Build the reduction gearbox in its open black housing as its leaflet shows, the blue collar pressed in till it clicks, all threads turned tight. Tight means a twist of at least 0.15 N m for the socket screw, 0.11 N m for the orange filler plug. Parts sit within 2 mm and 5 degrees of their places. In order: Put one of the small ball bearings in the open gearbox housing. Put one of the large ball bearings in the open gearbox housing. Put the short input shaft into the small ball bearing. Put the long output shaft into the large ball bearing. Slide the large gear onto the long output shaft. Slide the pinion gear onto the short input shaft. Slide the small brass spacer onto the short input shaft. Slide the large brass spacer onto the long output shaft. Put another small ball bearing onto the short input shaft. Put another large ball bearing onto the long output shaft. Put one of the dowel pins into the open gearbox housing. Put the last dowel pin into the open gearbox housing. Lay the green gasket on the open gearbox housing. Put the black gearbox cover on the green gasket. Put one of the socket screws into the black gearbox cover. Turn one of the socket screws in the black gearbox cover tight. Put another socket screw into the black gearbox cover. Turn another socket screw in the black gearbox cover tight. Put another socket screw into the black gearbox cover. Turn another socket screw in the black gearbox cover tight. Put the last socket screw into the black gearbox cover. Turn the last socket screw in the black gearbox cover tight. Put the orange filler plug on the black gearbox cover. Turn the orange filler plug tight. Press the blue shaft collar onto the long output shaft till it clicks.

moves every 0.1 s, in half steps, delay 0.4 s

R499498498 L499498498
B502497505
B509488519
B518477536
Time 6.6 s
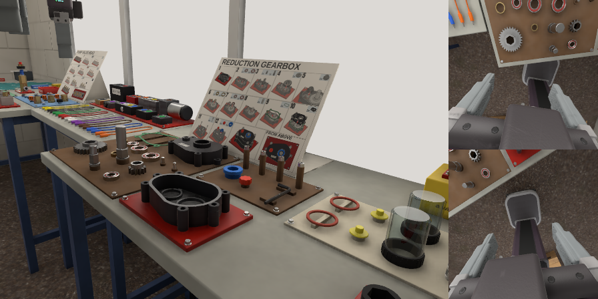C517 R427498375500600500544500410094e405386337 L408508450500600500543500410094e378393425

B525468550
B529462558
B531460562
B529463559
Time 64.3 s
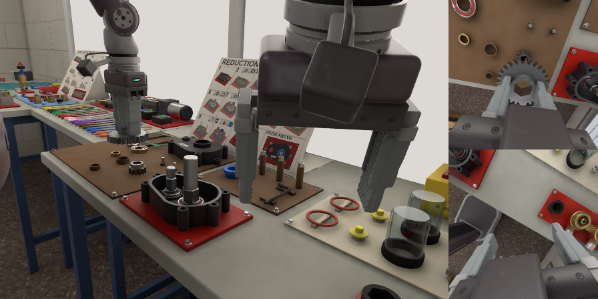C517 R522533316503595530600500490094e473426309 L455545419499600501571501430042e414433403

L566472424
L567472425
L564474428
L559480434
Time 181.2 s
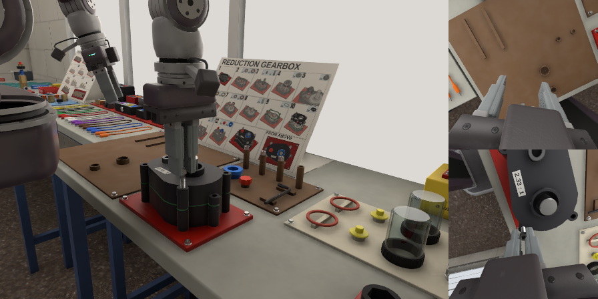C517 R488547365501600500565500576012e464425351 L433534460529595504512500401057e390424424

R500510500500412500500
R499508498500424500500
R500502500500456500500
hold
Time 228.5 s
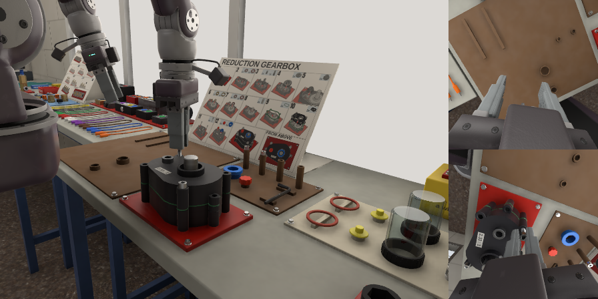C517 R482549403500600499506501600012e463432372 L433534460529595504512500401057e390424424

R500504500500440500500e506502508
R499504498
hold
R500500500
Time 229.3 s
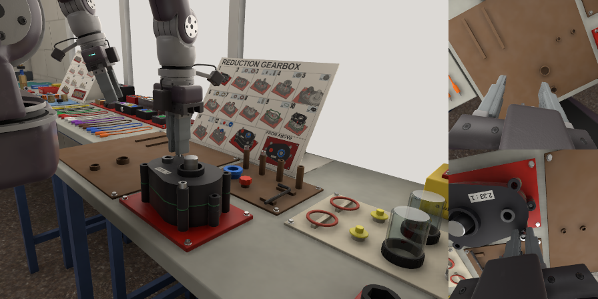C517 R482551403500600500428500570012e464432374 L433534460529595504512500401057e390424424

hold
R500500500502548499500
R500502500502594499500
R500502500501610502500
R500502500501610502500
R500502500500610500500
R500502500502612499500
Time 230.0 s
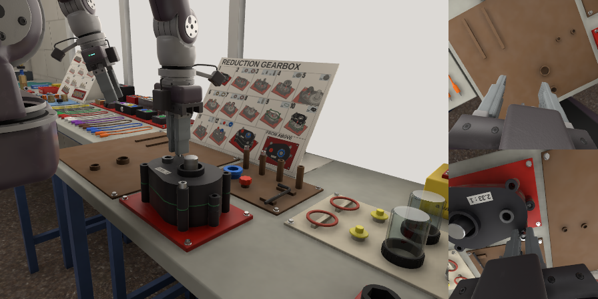C517 R482551403501600500448500585012e463433374 L433534460529595504512500401057e390424424

R500502500502612499500
R500502500501610502500
R500502500501610502500
R500502500502612499500
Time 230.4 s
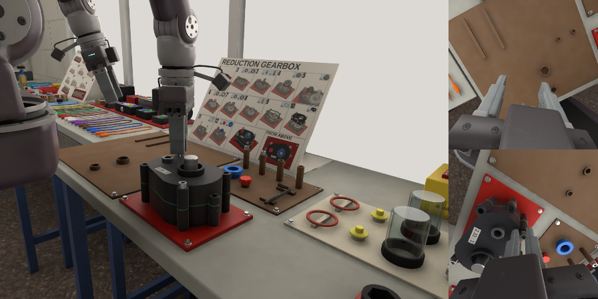C517 R482551403500600500527500596012e463433374 L433534460530595504512500401057e390424424

R500502500502610499500
R500502500501610502500
R500502500501612502500
R500502500502610499500
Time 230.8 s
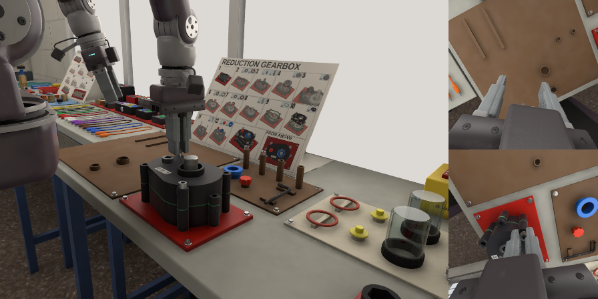C517 R482551403500600500590500544012e463433374 L433534460530595504512500401057e390424424

R501502502502610499500
R501502502503610500500
R501502502503610500500
R501502502503610500500
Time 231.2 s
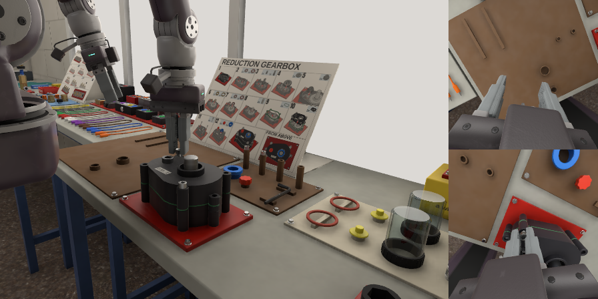C517 R482551403500600500593500463012e463433374 L433534460530595504512500401057e390424424

R501502502503610500500
R501502502503612500500
R501502502502612499500
R501502502502610499500
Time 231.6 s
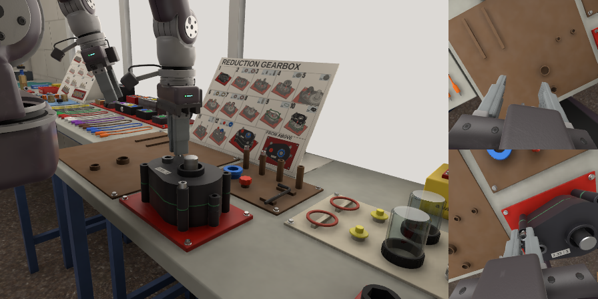C517 R482551403500600500535500406012e463433374 L433534460530595504512500401057e390424424

R501502502503612500500
R501502502503610500500
R501502502502610499500
R501502502502610499500
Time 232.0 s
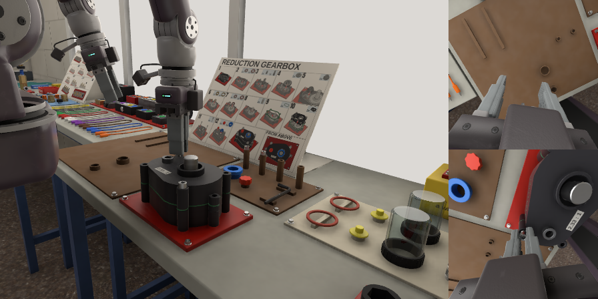C517 R482552403500600499454500411012e463433374 L433534460530595504512500401057e390424424

R501502502502610499500
R501502502502602499500
R501502502502564499500
R501502502502524499500
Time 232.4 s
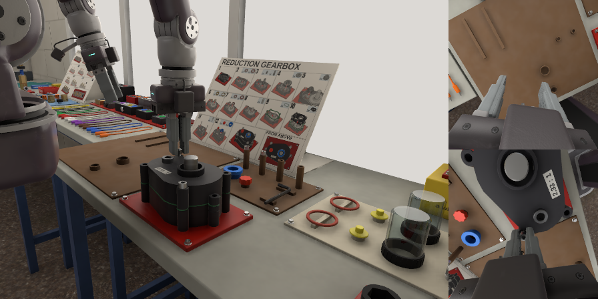C517 R482552403500600500403500474012e464433374 L433534460530595504512500401057e390424424

hold
hold
R500500500
hold
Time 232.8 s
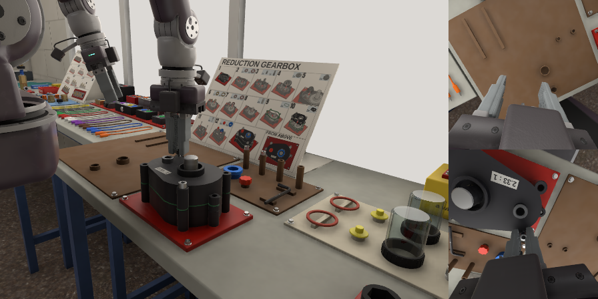C517 R482552403500600500405500532012e464433374 L433534460530595504512500401057e390424424

hold
hold
R499498498
hold
hold
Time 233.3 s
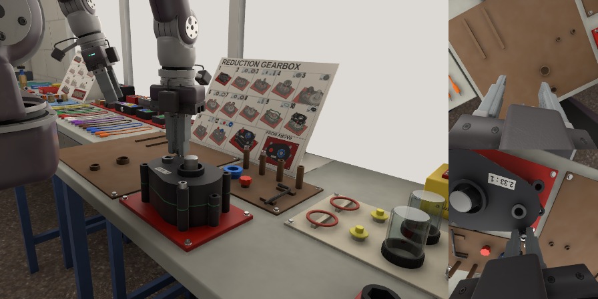C517 R482552403500600500406500533012e463433373 L433534460529595504512500401057e390424424

L499498498
R499498498500500500510
R500500500500470500509
R501502502500426500500
R500502500500398500500
R499500498500392500500
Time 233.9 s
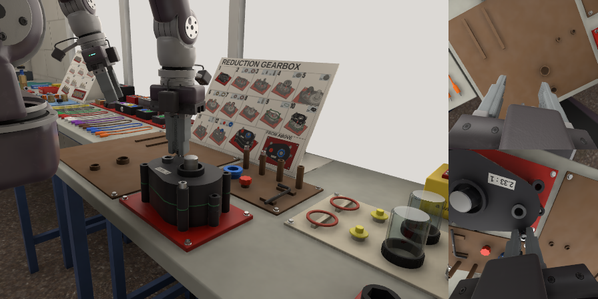C517 R482552403500600500406500533020e463433373 L433534460529595504512500401057e390424424

R500498497499392498500
R500498497499390498500
R499498498500392500500
R499498498500392500500
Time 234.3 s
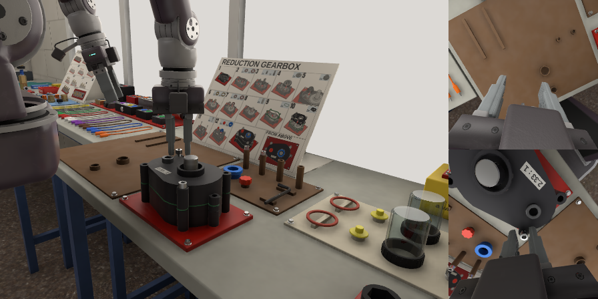C517 R482552403500600500406500467021e464433374 L433534460529595504512500401057e390424424

R499498498500390500500
R499500498498390501500
R499500498498392501500
R499498498500392500500
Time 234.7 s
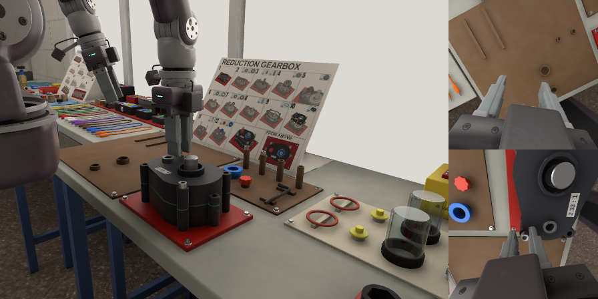C517 R482552403501600500461500408021e464433374 L433534460529595504512500401057e390424424

R499498498500392500500
R499498498499390498500
R499498498499392498500
R498498497500390500500
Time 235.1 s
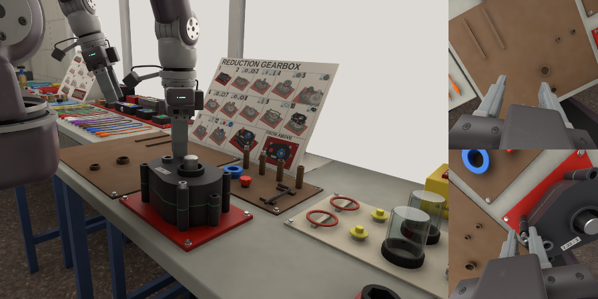C517 R482552403500600500542500409021e464433374 L433534460529595504512500401057e390424424

R499500498500390500500
R499500498499390498500
R499498498499390498500
R499498498500390500500
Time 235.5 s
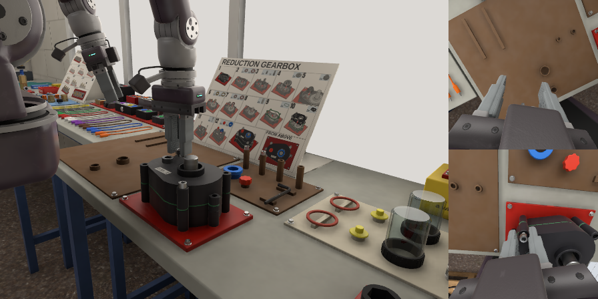C517 R482552403500600500596500471021e464433374 L433534460529595504512500401057e390424424

R500498497498392501500
R500498497499392498500
R499500498500392500500
R499500498500392500500
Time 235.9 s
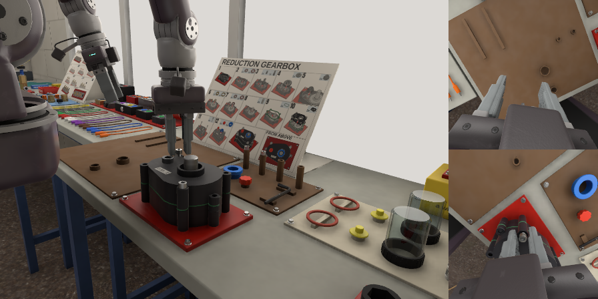C517 R482552403500600500586500552021e464433374 L433534460529595504512500401057e390424424

R499498498500392500500
R499498498499392498500
R499498498499392498500
R499498498500392500500
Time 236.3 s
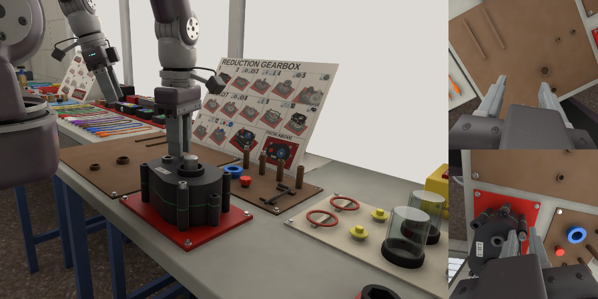C517 R482552403500600500520500598021e464433374 L433534460529595504512500401057e390424424

R499498498500420500500
R498498497500466500500
R498498497500492500500
hold
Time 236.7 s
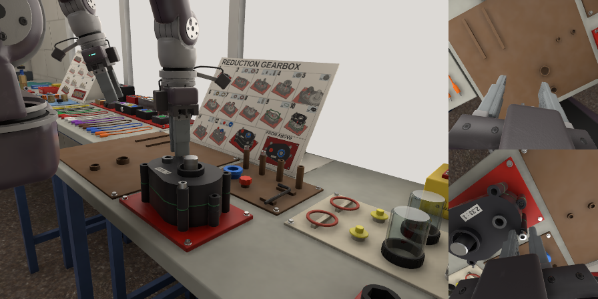C517 R482552403500600500440500580021e464433374 L433534460529595504512500401057e390424424

R499500498500502500479
R499500498500532500500
R499498498502580499500
R499498498502608499500
R499500498501616502500
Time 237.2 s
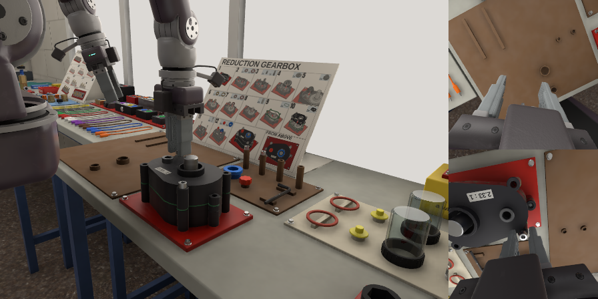C517 R482552403500600500429500570021e464433374 L433534460529595504512500401057e390424424

R499500498501618502500
R500498500502616499500
R501498502502618499500
R500498503500618500500
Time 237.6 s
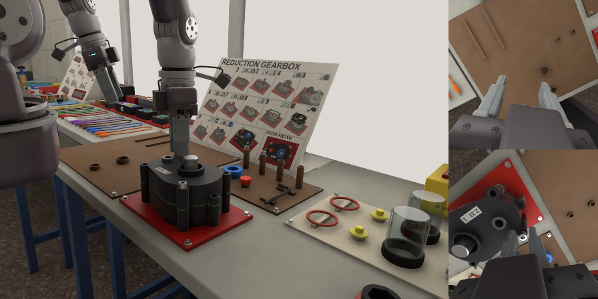C517 R482552403500600500483500599012e464433374 L433534460529595504512500401057e390424424

R500498503503618500500
R500500503503616500500
R500500503502616499500
R502500503502618499500
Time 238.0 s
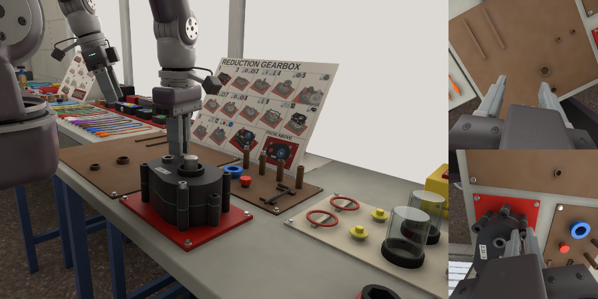C517 R482552402500600500567500575012e464433374 L433534460529595504512500401057e390424424

R502498503503618500500
R502498503503618500500
R502500503502616499500
R502500503502616499500
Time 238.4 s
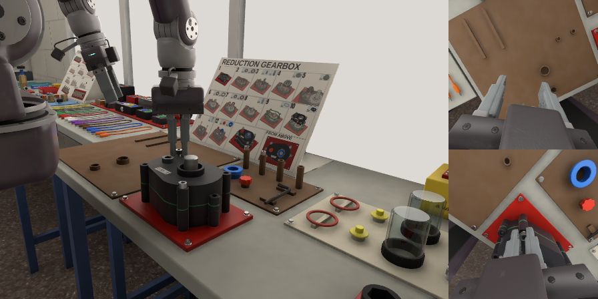C517 R482552402501600499600499495012e464433374 L433534460530595504512500401057e390424424

R502500503503616498500
R504500502503618498500
R504500502502618499500
R504500502502618499500
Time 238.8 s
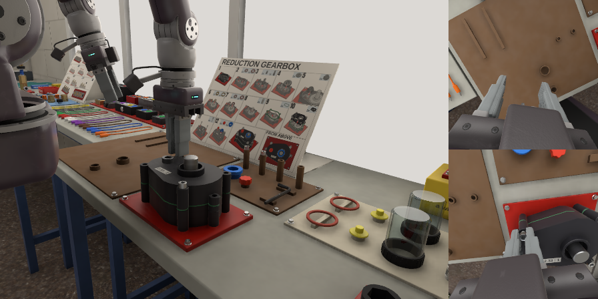C517 R482552403500600499558499419012e464434374 L433534460530595504512500401057e390424424

R503500500503616498500
R503500500503618498500
R503500500502618499500
R503500500502618499500
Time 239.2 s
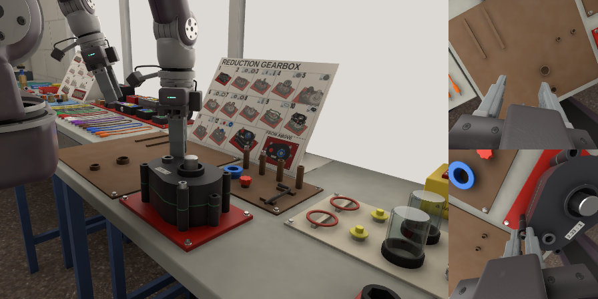C517 R482552403500600499473499404012e464434374 L433534460530595504512500401057e390424424

R503500500502616499500
R503500500502616499500
R503500500502586499500
R502498499502538499500
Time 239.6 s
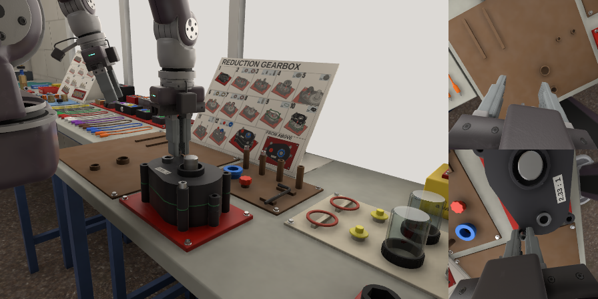C517 R482552403500600499408500462012e464434374 L433534460530595504512500401057e390424424

hold
hold
R502498499502492499510
R502498499502450499509
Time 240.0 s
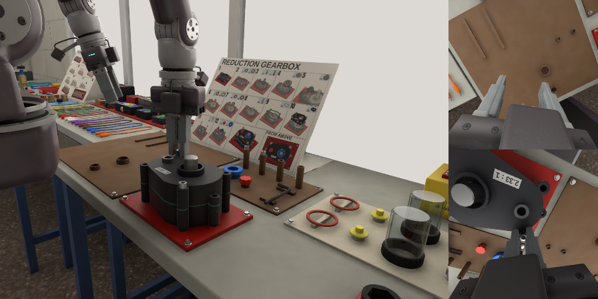C517 R482552403500600499405500532012e464434374 L433534460530595504512500401057e390424424

R502498499500404497500
R502498499499386498500
R502500499500380500500
R503500500500380500500
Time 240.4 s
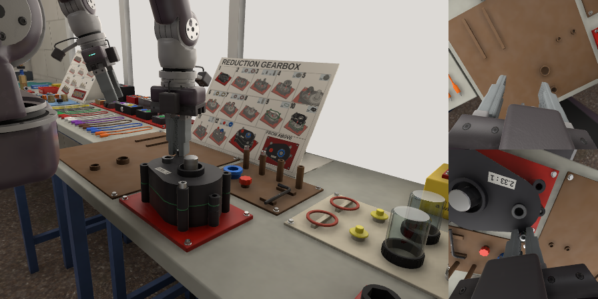C517 R482552403500600500403500526012e464434373 L433534460530595504512500401057e390424424

R502500499500380500500
R499498498500380500500
R499498498499382498500
R499498498499384498500
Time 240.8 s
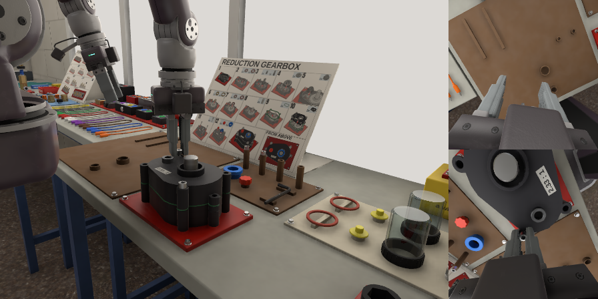C517 R482552403500600500417500445021e464434374 L433534460530595504512500401057e390424424

R499498498500382500500
R499498498498384501500
R499498498498384501500
R499498498500382500500
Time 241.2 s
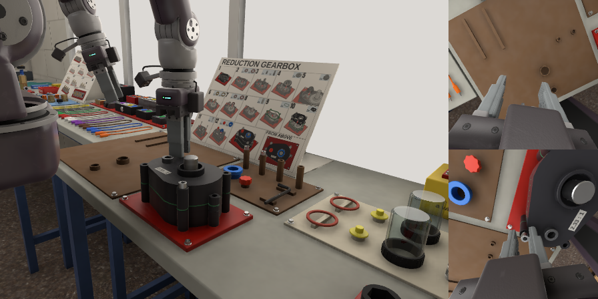C517 R482552403501600500493500400021e463434374 L433534460529595504512500401057e390424424

R499500498500382500500
R498500497499384498500
R499498498499384498500
R499498498500384500500
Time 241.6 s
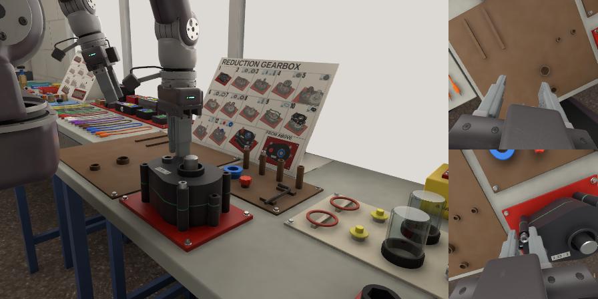C517 R482552403500600500574500432021e464434374 L433534460529595504512500401057e390424424

R500498497500384500500
R500498497499382498500
R499498498499384498500
R499500498500382500500
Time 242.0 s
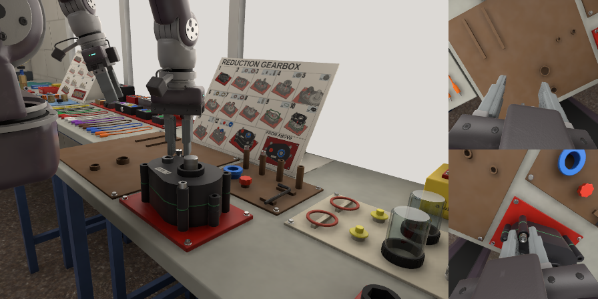C517 R482552403500600500599500515021e464434374 L433534460529595504512500401057e390424424

R499500498500384500500
R499498498499384498500
R498498497499384498500
R498498497500382500500
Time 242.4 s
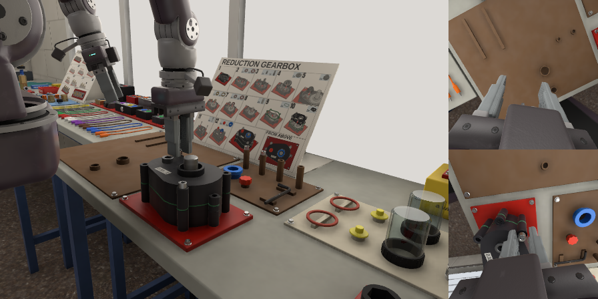C517 R482552403500600500550500587021e464434374 L433534460529595504512500401057e390424424

R499498498500390500500
R499498498500434500500
R499498498500478500500
R499500498500496500500
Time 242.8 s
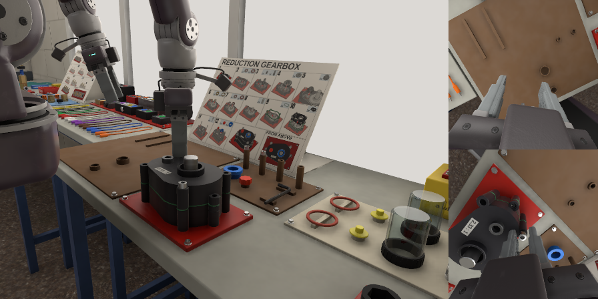C517 R482552403501600500464500593021e464434374 L433534460529595504512500401057e390424424

hold
R499498498
R499498498500508500479
R499498498500548500500
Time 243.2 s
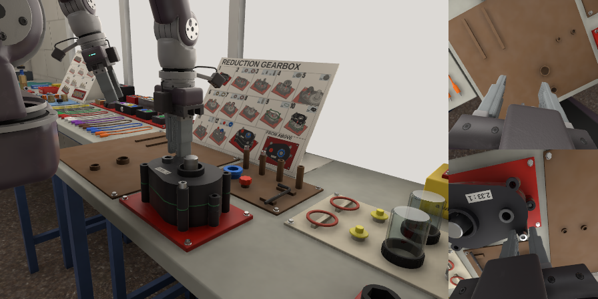C517 R482552403500600500429500570021e464434374 L433534460529595504512500401057e390424424

R499498498500588500500
R499498498500606500500
R497498500502608499500
R498498501502608499500
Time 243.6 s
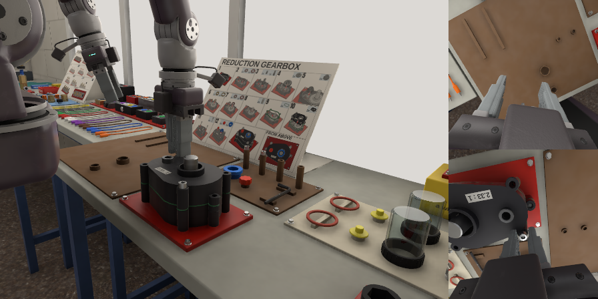C517 R482552403500600500434500575012e464434374 L433534460529595504512500401057e390424424

R498498501503608500500
R498498501503610500500
R500498503503610500500
R500498503503608500500
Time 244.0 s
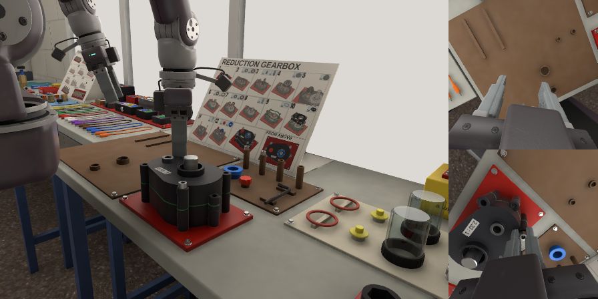C517 R482552403501600500508500600012e463434374 L433534460529595504512500401057e390424424

R500498503502608499500
R501498504502608499500
R501498504503608500500
R501498504503610500500
